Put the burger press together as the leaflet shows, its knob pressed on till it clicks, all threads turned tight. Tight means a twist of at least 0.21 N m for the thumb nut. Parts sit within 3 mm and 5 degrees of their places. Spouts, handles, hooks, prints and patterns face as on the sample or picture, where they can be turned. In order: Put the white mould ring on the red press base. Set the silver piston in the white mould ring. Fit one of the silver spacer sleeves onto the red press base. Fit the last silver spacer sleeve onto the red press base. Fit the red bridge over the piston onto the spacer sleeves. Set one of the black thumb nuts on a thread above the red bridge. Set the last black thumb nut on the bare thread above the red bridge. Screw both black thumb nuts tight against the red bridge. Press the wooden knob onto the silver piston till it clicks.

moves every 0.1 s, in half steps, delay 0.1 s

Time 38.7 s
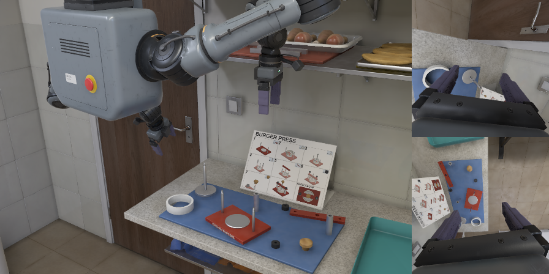C522 R545605561500600500455500411094e556520489 L446679659518586547559452565094e353608647

L379534413482532529500e453454507
L386524424483526527500e462460507
L401514439485522524500e470466505
L424508455488516518500e478474504
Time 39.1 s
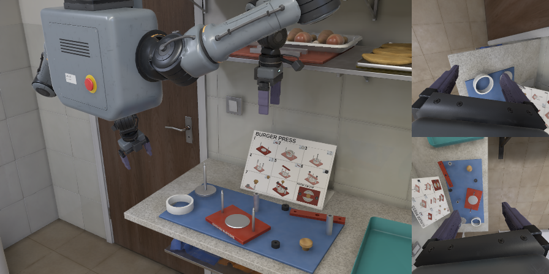C522 R545605561500600500455500411094e556520489 L421685640508594532581475553094e344599649

L447504472491510513500e487482502
L474502486e495492502
L491502495
hold
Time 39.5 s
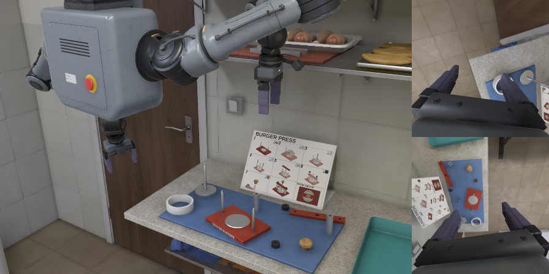C522 R545605561500600500455500411094e556520489 L411686634502596527586484549094e342596650

hold
hold
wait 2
L502498501
L504498500498500499500
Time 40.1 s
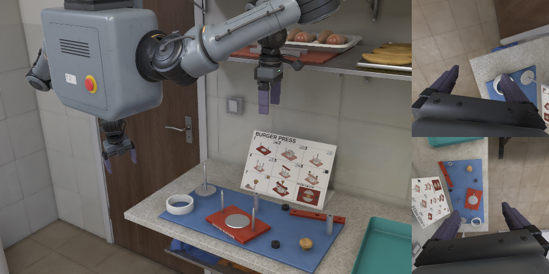C522 R545605561500600500455500411094e556520489 L411686635502596527586484549094e342596650

L511498501
L515496501497500496500
L523494499497498494500e510496510
L527490501495498493500e515494515
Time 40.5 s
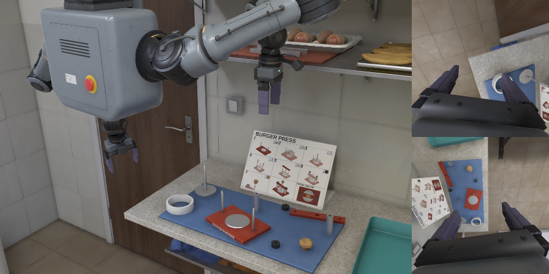C522 R545605561500600500455500411094e556520489 L414685635504597525585483549094e344596651

L536488501496500491500e516498513
L539486498494500490500e518498514
L544484498492498489500e520496517
L547480500492500489500e524494519
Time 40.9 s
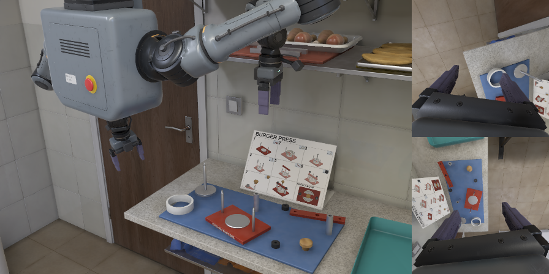C522 R545605561500600500455500411094e556520489 L422683635511597521583479551094e348596654

L551476498490500488500e525492520
L554472497490500488500e529490522
L554470497490500488500e530486525
L554466497489500487500e533482524
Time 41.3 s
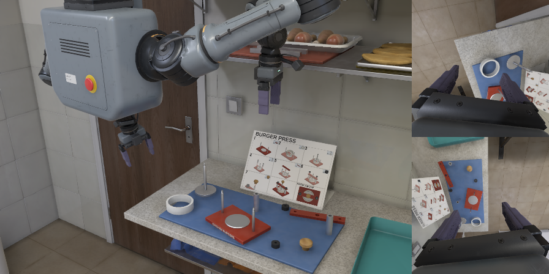C522 R545605561500600500455500411094e556519490 L433677634520597515581475553094e354593659

L554462497488502489500e532480526
L552460496488502489500e534476525
L550458495489502492500e537474529
L546454495488502493500e537468529
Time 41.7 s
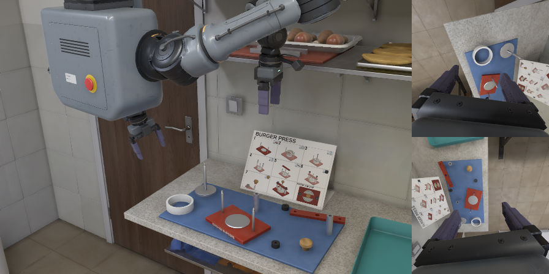C522 R545605561500600500455500411094e556520489 L445669633528596506580473554094e361589665

L541452495489504494500e535462528
L536450496491504495500e532460526
L533448497490504497500e533456524
L526448498491502500500e533448524
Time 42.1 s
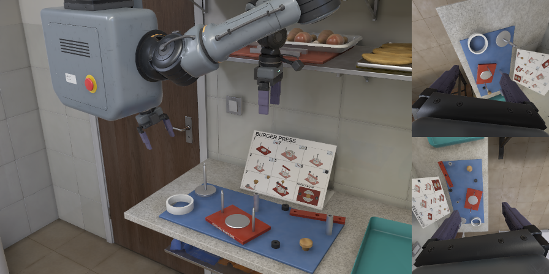C522 R545605561500600500455500411094e556520489 L454658632532595498580474554094e369579671

L521450500492502502500e532446521
L516450500492502502500e527442517
L511448501493502505500e524442515
L505448503496500507500e522440514
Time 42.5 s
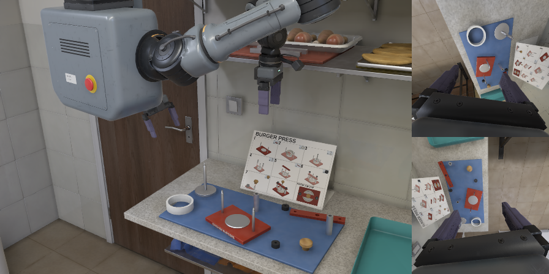C522 R545605561500600500455500411094e556520489 L458646632530595492581479555094e375567675

L502450505498498508500e522438509
L496452507497498510500e519436508
L493452510499498511500e514432503
L488452510501496512500e511434501
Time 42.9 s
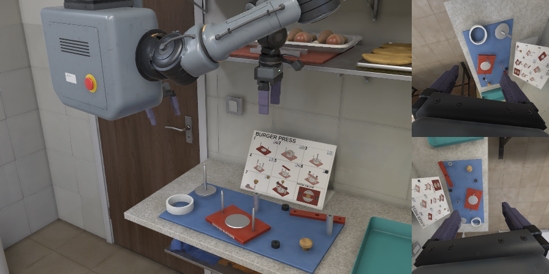C522 R545605561500600500455500411094e556520490 L458635634524596490582485556094e379553676

L485454510501494512500e506436497
L483458511501494512500e501440494
L482458513503492511500e500440491
L482458513503490511500e499440488
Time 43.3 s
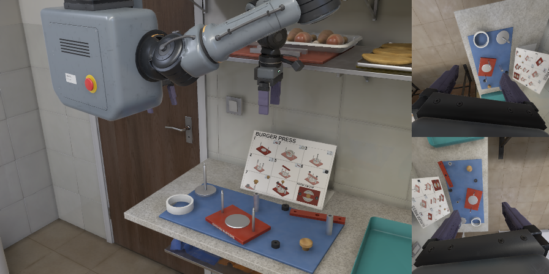C522 R545605561500600500455500411094e556520489 L454625636516598492580492559094e380539675

L480460512503490511500e499444486
L478462511503490511500e497448485
L479464509503490511500e497452485
L481468510502490508500e496458482
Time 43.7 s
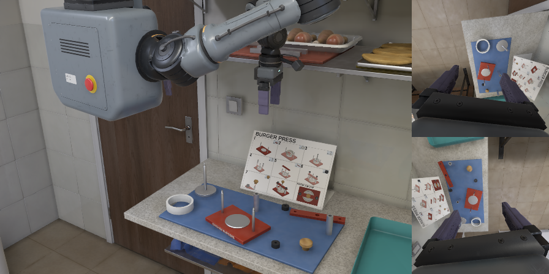C522 R545605561500600500455500411094e556520489 L450616639509599495575496566094e379527671

L481470510502490508500e492462485
L482472509502492508500e494466486
L484476505503492506500e494470486
L486480504502492505500e494476486
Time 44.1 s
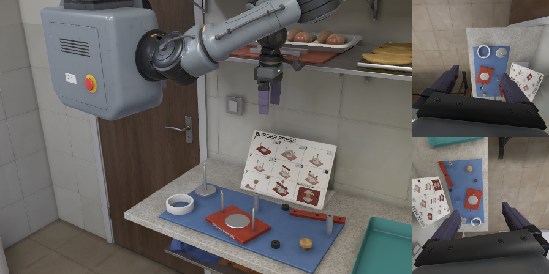C522 R545605561500600500455500411094e556520489 L446609641504600498571499571094e377519668

L488484505502494505500e497480489
L491486504503496504500e495484493
L494490503502496501500e495488493
L495494502
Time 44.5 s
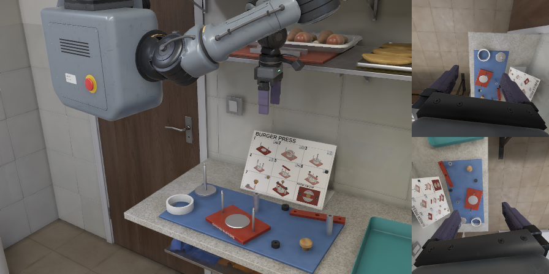C522 R545605561500600500455500411094e556520489 L443606641501600500568500574094e376516666

L497496501499498502500
hold
hold
hold
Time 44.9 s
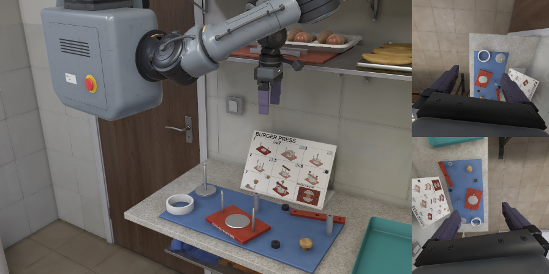C522 R545605561500600500455500411094e556520489 L443605642500600499566501575094e376515666

R500502500 L500502500
R500506500e500508500 L500508500e503506499
R500514500e500516500 L500514500e501514498
R500522500e498522499 L500520500e501522498
R500528500e498528499 L502528501e500528500
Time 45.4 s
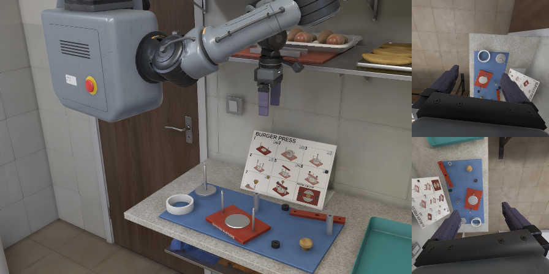C522 R545608561500600500455500411094e556523490 L443608642500600500567501575094e376518666

R500534500e500536500 L500536500e500534500
R500540500e500540500 L500542500e502540501
R500546500e502542501 L500546500e504544502
R500550500e504544502 L500550500e503544504
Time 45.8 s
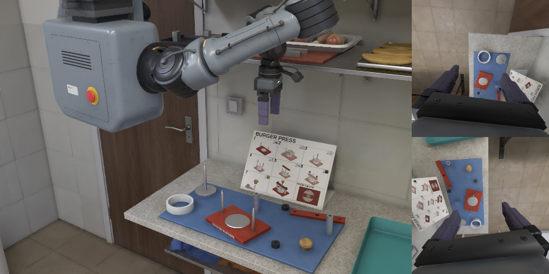C522 R545616561500600500455500411094e556531490 L443616642500600500567501575094e376527666

R500544500e502542501 L500544500e502540501
R500538500e500538500 L501538498e500540500
R500538500e498538499 L500536500e500540500
R500540500e500540500 L500538500e500540500
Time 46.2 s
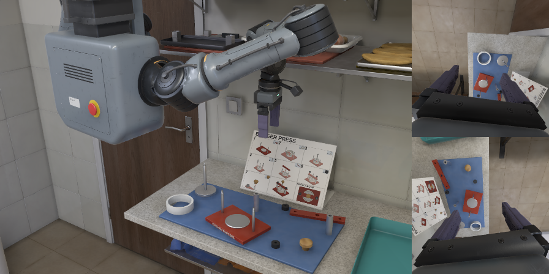C522 R545626561500600500455500411094e556540490 L443626642500600500567500575094e377536666

R500540500e500540500 L500540500e500540500
R500538500e500538500 L500540500e500538500
R500536500e500538500 L500538500e500536500
R500536500e500538500 L500536500e500536500
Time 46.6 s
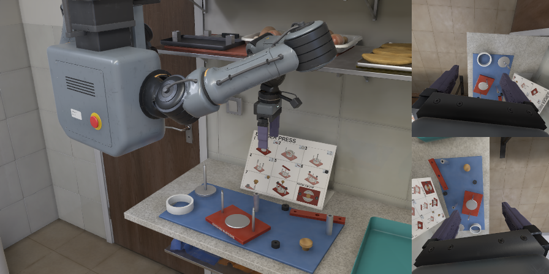C522 R545635560500600500455500411094e556549490 L443635642500600499567501575094e377545666

R500536500e500536500 L500536500e498538499
R500536500e498538499 L500536500e498538499
R500540500e500540500 L500540500e500540500
R500540500e500540500 L500540500e500540500
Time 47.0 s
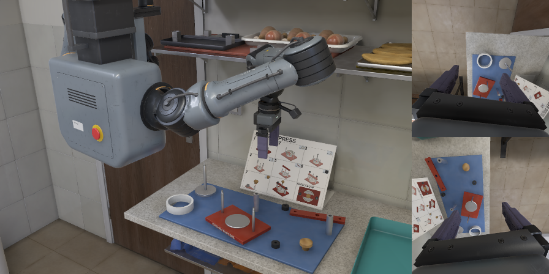C522 R545643561500600500455500411094e556558490 L443643642500600500567500575094e376553666

R500540500e500540500 L500540500e500540500
R500542500e500540500 L500542500e500540500
R500540500e500540500 L500540500e500540500
R500538500e500540500 L498538499e500540500
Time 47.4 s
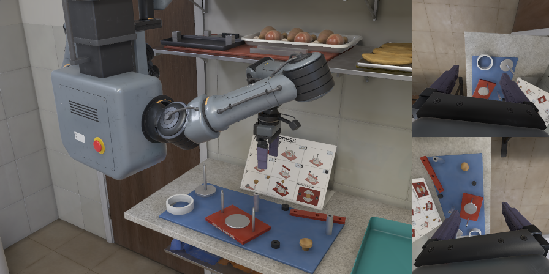C522 R545652560500600500455500411094e556567490 L443652642500600499567500575094e377562666

R500536500e500538500 L500538500e500538500
R500538500e500538500 L500538500e500538500
R500540500e500540500 L500540500e500540500
R500540500e500540500 L500538500e500540500
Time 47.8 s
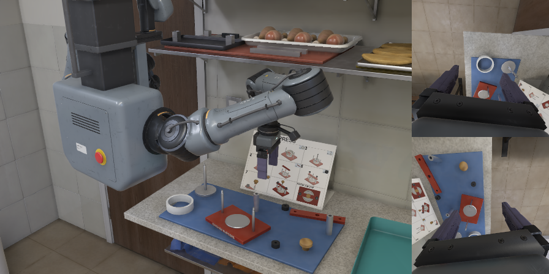C522 R545661561500600500455500411094e556575490 L443661642500600500567500575094e376571666

R500540500e500540500 L500538500e500540500
R500540500e500540500 L500540500e500540500
R500540500e500540500 L500540500e500540500
R500538500e500538500 L500538500e500538500
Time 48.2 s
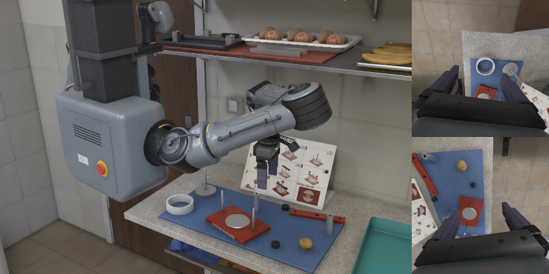C522 R545670561500600500455500411094e556584490 L443670642500600500567501575094e376580666

R500536500e500536500 L500536500e500536500
R500534500e500536500 L500536500e500536500
R500536500e500536500 L500536500e500536500
R500536500e500536500 L500536500e500536500
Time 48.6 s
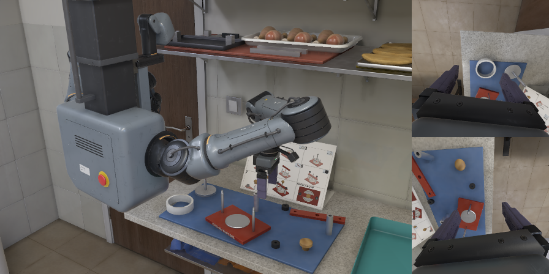C522 R545678561500600500455500411094e556592490 L443678642500600500567500575094e376588666

R500536500e500536500 L500536500e500536500
R500536500e500536500 L500536500e500536500
R500536500e500536500 L500536500e500536500
R500532500e498534499 L500530500e499534497
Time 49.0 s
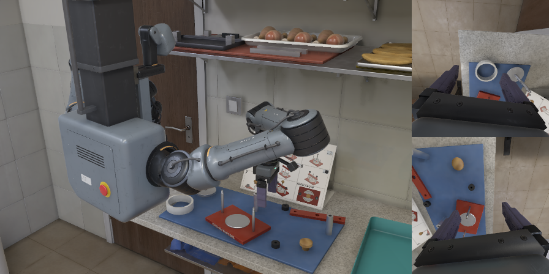C522 R545686561500600500455500411094e556600490 L443686642500600499567501575094e376596666

R500524500e496532498 L500524500e496532495
R500516500e496522498 L500516500e497522496
R500508500e498510499 L500508500e499510497
hold
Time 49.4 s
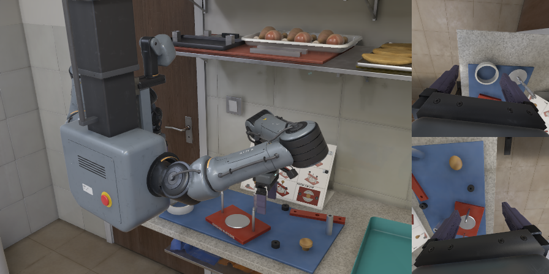C522 R545690561500600500455500411094e556605489 L443691642500600499567500575094e376601666

hold
R512504504500500500460 L511510501503500499460
R527508510500500500460 L523520503503500499460
R551510518500500500460 L543532505500500500460
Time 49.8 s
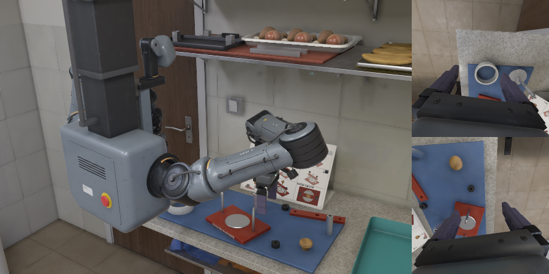C522 R546691561500600500455500411094e556605490 L444692642500600501567499575094e379601666

R572514527 L560546507
R585518532500500500467 L570556510500500500460
R590520534e507498542 L572562509501500498460
R590522534e506496548 L572566509501500498469
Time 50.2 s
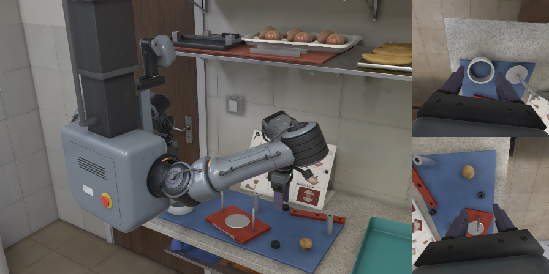C522 R563694567499600500455499411045e558606498 L458703644499600500566500575055e397605669

R591522533 L568568509
R591524533e511518551 L560570507
R590526534e514528555 L547568505e560536498
R588530535 L527552505
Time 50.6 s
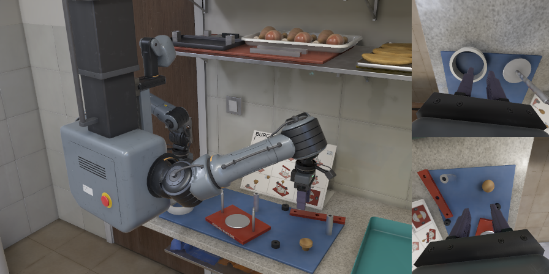C522 R583700575499600500455499411046e560609509 L472718645500600500566500575032e414613669

R586534534e509532564 L512532504
R579540531e508542561 L502516501
R567542527e505542559 L500506500
R544536519e503536540
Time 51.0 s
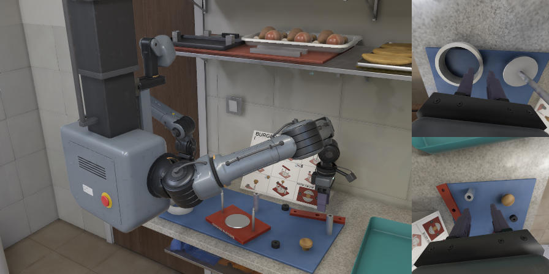C522 R601707581499600500455499411046e562617524 L474724646500600501567499575032e416616669

R520528509e505530516
R506516501e504518505
R502506501
R501500503501502498500
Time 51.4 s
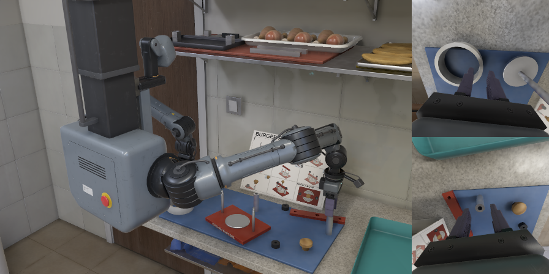C522 R605712583499600500455500411046e563622526 L474724645500600501567499575032e416616669

hold
R498500499500500500500
R498502499
R500510500 L502510501
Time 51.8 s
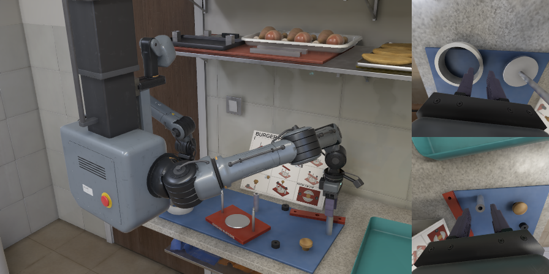C522 R605712583500600500455500411046e563622526 L474724646500600501567499575032e416616669

R499520502 L502522501
R499534502 L500534500
R500540500500500500465 L500540500500502500468
R500534500 L500534500
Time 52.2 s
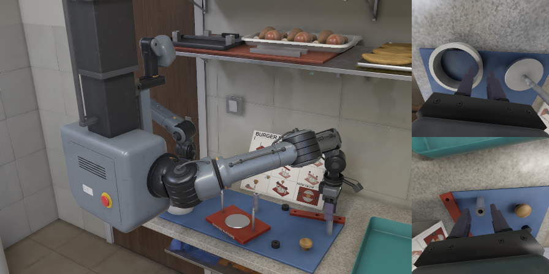C522 R605719583500600500455500411046e563625527 L475731646500600501567499574032e418621670

R500520500 L500522500
R500510500
L500502500
hold
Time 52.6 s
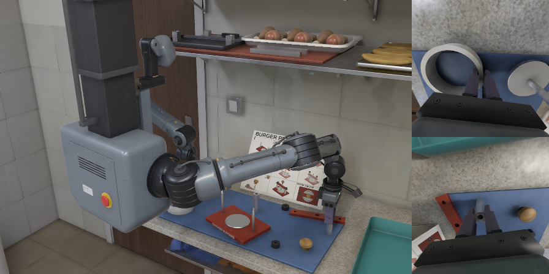C522 R605722583500600500455500411021e563627527 L475734646500600501567499574009e419622670

hold
hold
hold
L501488494500496500500
L501474485498494499500
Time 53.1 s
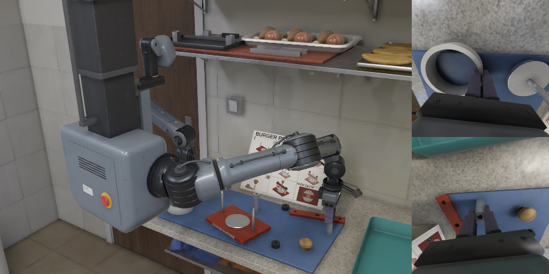C522 R605722583500600500455500411021e563627527 L475734646500600501567499574008e419622670

L499456463498490499500e500468491
L501444439500486500500e513464484
L506442421499484502500e525468479
L510446413499482502500
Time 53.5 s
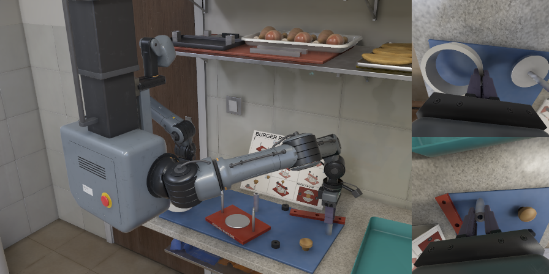C522 R605722583500600500455500411021e563627527 L475724635501600501560499580008e421615667

L519448413500482500500
L528450413500482500500
L543452419499478502500
L560456430499476502500e562480451
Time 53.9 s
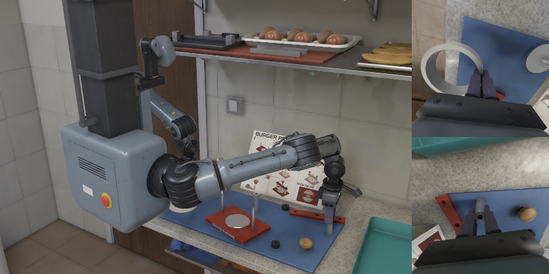C522 R605722583500600500455500411021e563627527 L480712616500600501548499588008e432610659

L577464448498476499500e561484449
L592474467498476499500e558494450
L600488490500478500500
L601502506500480500500
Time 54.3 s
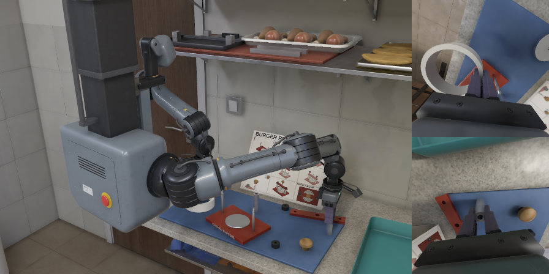C522 R605722583500600500455500411021e563627527 L498705606500600500530500595008e446609647

L598520520499480497500
L591536528499482497500
L573556530501484498500
L551566523501486498500e535544473
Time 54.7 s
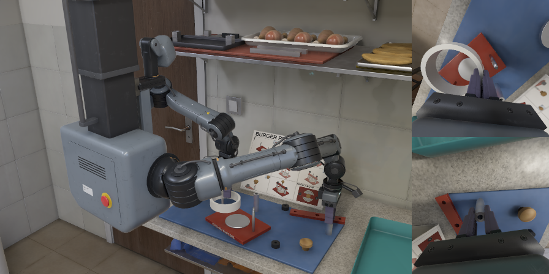C522 R605722583500600500455500411021e563627527 L519711611500600500516500599008e457617639

L526558514501492498500
L510540507500496500500
L502520505
hold
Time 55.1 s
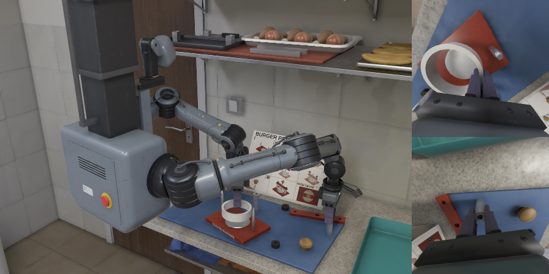C522 R605722583500600500455500411021e563627527 L524722613500600500510500600008e460623636

hold
hold
L502512501
L504522502
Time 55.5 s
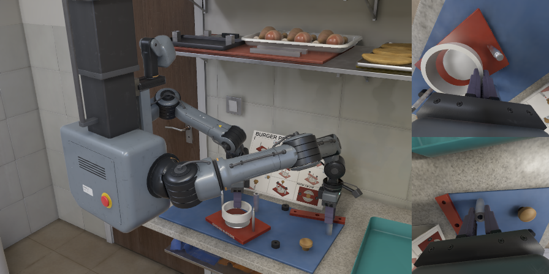C522 R605722583500600500455500411021e563627527 L524723613500600500510500599008e460624637

L502526501
L502526501
L500522500
L499516502
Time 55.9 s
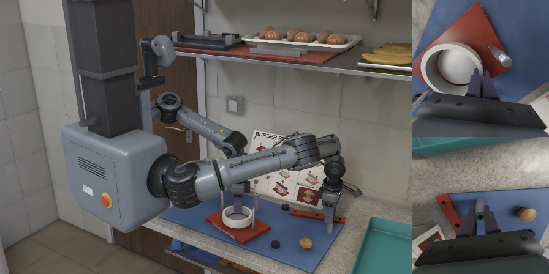C522 R605722583500600500455500411021e563627527 L525729613500600500510500599008e461628636

L499506502
hold
hold
L500502500500500500522
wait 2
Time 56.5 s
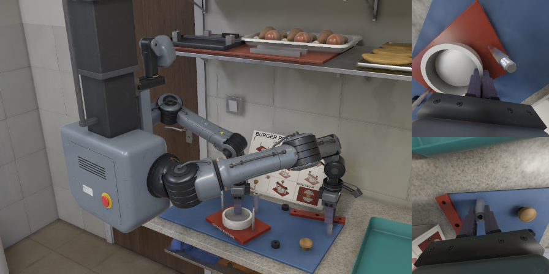C522 R605722583500600500455500411021e563627527 L524729614500600500510500599008e461628636

hold
hold
hold
hold
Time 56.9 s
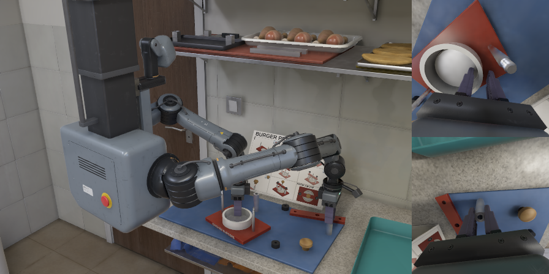C522 R605722583500600500455500411021e563627527 L524730614500600500510500599030e461628636

hold
L500488500
L500466500
L498442504
L494422511500502500500e483448507
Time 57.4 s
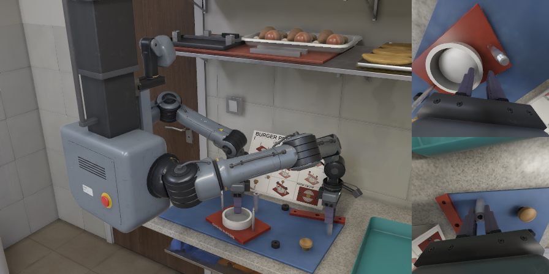C522 R605722583500600500455500411021e563627527 L524723614500600500510500599030e460624637

L486412522500502500508e472438515
L478414538500502500500e462442525
L468424551500504500500e455452533
L462436563e448456538
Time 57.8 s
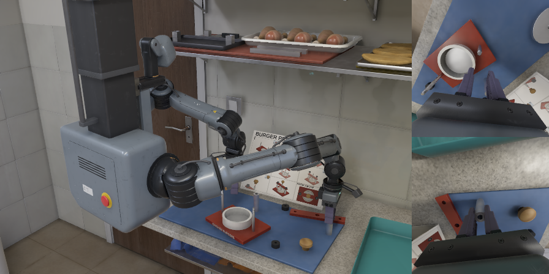C522 R605722583500600500455500411021e563627527 L520704622501600501512499599030e451612642

L457450572499504502500e443462540
L452462578499504502500e440470541
L450472582500504500500e440478541
L449480584500504500500e441484539
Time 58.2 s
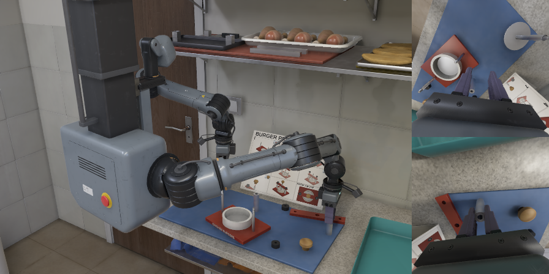C522 R605722583500600500455500411021e563627527 L509695639501600500515500599038e438605652

L450488586500504500500e443490535
L450496586500504500500e446494533
L450504582500504500500e450500530
L454512578502504501500e457504525
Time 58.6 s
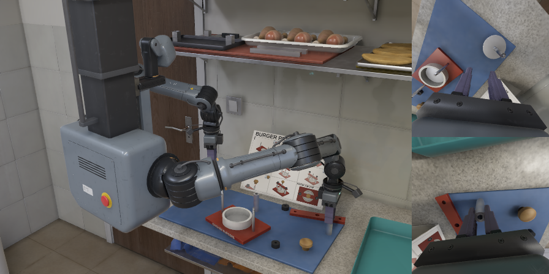C522 R605722583500600500455500411021e563627527 L498694658501600500518500598038e426603659

L464518560502504501500
L479518536
L489514517
L497506505
